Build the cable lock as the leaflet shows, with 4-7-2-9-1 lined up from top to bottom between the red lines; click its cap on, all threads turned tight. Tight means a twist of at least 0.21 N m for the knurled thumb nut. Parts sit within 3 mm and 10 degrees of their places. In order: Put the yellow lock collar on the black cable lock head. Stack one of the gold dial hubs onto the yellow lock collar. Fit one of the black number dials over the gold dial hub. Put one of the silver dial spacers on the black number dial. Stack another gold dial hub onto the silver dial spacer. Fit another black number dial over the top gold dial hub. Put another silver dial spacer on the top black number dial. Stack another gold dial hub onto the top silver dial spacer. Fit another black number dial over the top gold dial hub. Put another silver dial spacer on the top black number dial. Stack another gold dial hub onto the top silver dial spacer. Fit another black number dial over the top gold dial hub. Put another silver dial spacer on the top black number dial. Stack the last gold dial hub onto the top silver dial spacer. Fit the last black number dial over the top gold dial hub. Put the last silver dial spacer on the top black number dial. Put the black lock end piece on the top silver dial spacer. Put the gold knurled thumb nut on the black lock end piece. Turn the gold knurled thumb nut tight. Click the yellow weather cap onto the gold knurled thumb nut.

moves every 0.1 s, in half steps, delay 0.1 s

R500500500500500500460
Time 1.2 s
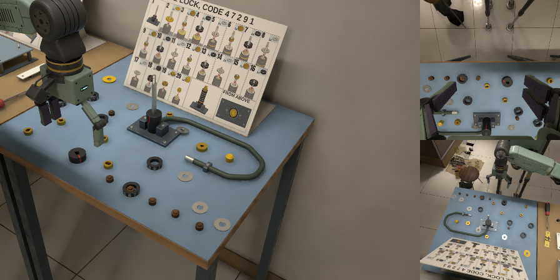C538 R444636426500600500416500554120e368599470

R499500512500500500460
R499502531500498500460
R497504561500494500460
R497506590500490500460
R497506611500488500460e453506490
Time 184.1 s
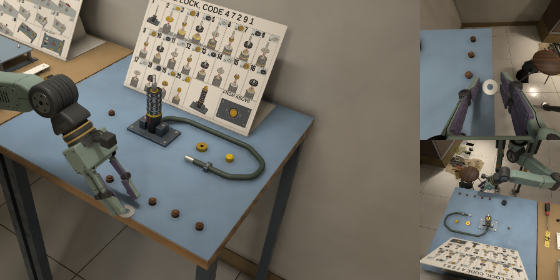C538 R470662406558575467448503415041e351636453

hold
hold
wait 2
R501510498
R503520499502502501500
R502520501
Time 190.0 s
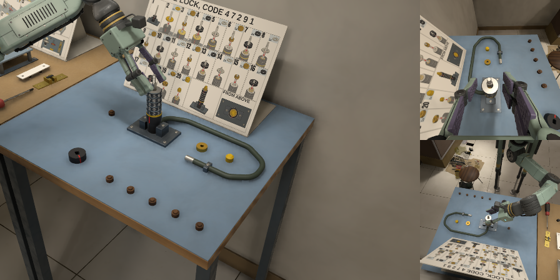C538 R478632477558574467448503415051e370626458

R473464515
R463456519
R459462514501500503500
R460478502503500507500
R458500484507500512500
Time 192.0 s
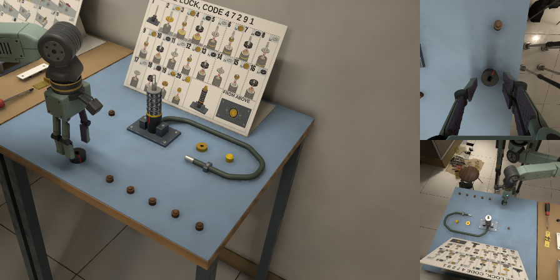C538 R437659446500600500449500414051e347609448

hold
hold
R500516500
R500530500
R500530500
R500524500
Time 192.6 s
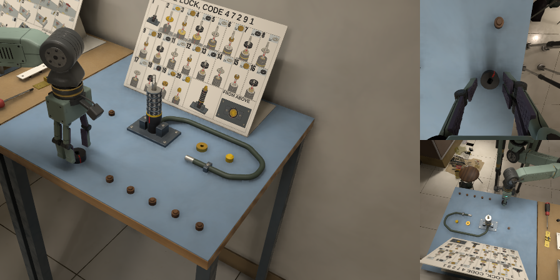C538 R437663446500600500449500414051e347611449

R500514500
hold
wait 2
R500500500500500500483
hold
hold
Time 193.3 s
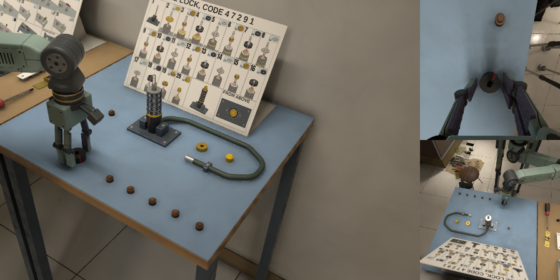C538 R437665446500600500449500414049e347612449

hold
hold
hold
R500500500500500500493
R500500500500500500504
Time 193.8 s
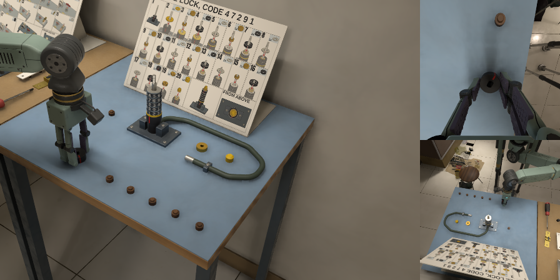C538 R437665446500600500449500414039e347612449

R500492500
R500478500
R505460503500506500500
R513446509500516500500
R528436519500530500500
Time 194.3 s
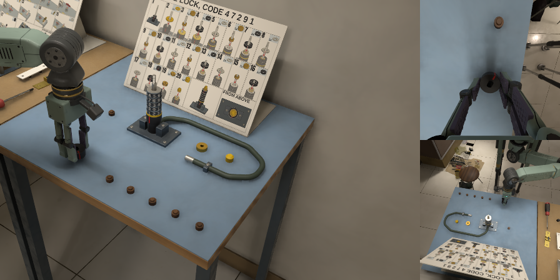C538 R438659446500600500446500416038e349609449

R547428534500542500500
R565420544500556500500
R575420550500564500500
R578418555503570499500
R578420555503570499500
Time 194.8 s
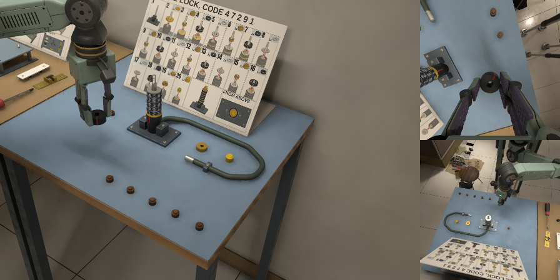C538 R453638457500600499413499451038e370604453

R578426553501566498500
R580434554503560499500
R570452550503546499500
R562472544503534499500
R547490534504520498500
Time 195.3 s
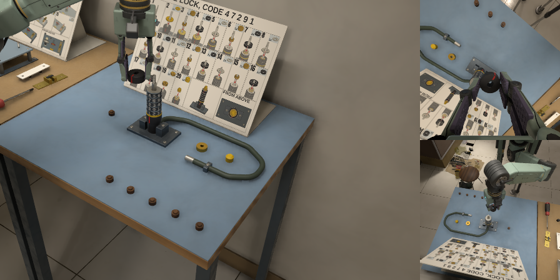C538 R473620471500600498400500503038e397599450

R530498523
R517500514
R508500506502500501500
R502500501
hold
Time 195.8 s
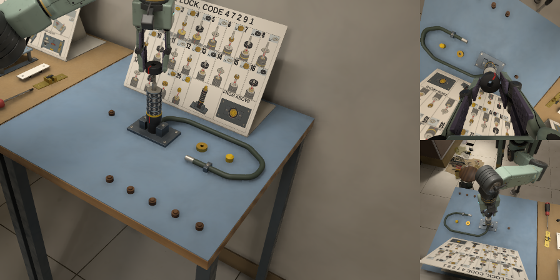C538 R480620476500600500400500509038e403598449

hold
hold
R501508503500494500500
R501518503500490500500
R499528502
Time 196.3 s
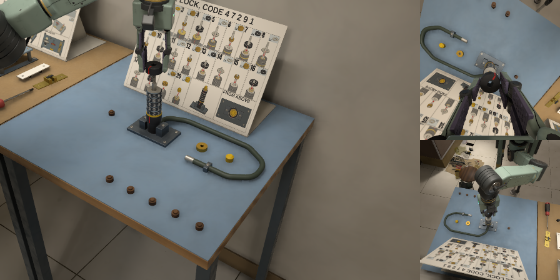C538 R480621476500600500400500507038e403599449

R500534500
R500534500
R500530500
R500528500
R500526500
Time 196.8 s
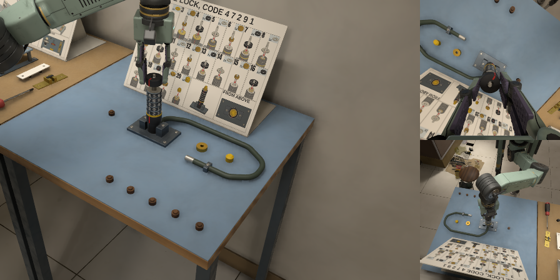C538 R480629476500600500400500505038e400603452

R499516502
hold
hold
R500500500500500500511
hold
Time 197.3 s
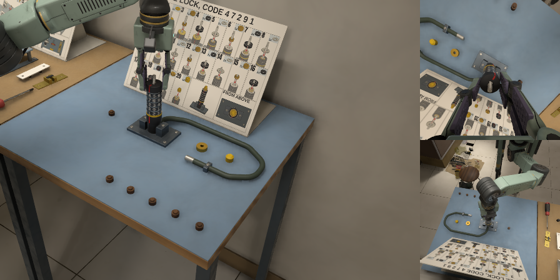C538 R480632476500600500400500505038e399604452

hold
hold
R500498500
R500486500
R500472500500496500500
